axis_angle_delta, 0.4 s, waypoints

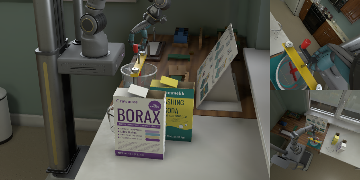R 310 -200 237, 1 -5 -100, -96 -28 1, 18, tips 13 23 104, 18 54 105, 3 53 105. Base. Camera 578 -1877 821, -15 89 -42, 99 16 -1

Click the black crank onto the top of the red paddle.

position: 0.0 0.0 -1.2; rotation: -0.97 0.16 0.18 0.1; gripper: 0.3; thumb: 0.1 1.7 -0.5; index: -0.1 -1.2 -0.4; middle: 0.1 -0.6 -0.2
base: 0.0 0.0 0.0
